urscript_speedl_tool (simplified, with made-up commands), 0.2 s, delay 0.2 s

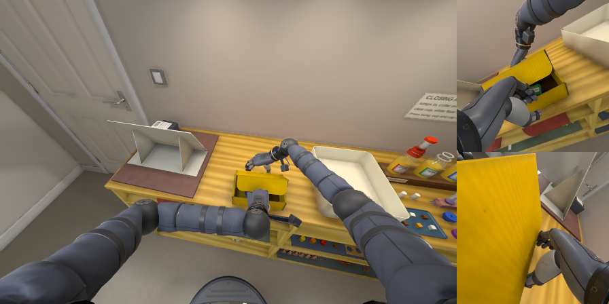R 153 657 485, 0 100 0, -98 0 18, 83, tips 17 -2 124, 21 96 125, 4 96 125, -12 96 122, -27 97 106. L 142 598 280, 22 97 13, -11 16 -98, 21, tips 15 -29 124, 21 -64 126, 4 -67 126, -13 -65 122, -28 -67 109. Base. Head 0 46. Camera 1543, 0 72 70, 100 0 0

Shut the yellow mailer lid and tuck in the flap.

right: speedl(in_tool([0.000, 0.000, 0.000, 0.00, 0.00, 0.00]), a=5)
right: rq_move(31)
right: set_thumb([-0.006, -0.004, 0.000])
right: set_index([0.000, 0.000, 0.000])
right: set_middle([0.000, 0.000, 0.000])
right: set_ring([0.000, 0.000, 0.000])
right: set_little([0.000, 0.000, 0.000])
left: speedl(in_tool([-0.035, 0.123, -0.075, -0.07, 0.11, 0.01]), a=5)
left: rq_move(113)
left: set_thumb([0.000, 0.069, 0.000])
left: set_index([0.000, -0.074, 0.000])
left: set_middle([0.006, -0.064, -0.005])
left: set_ring([0.000, -0.069, 0.000])
left: set_little([-0.005, -0.064, 0.000])
set_base([0.000, 0.000, 0.00])
set_head([0.00, 0.00])
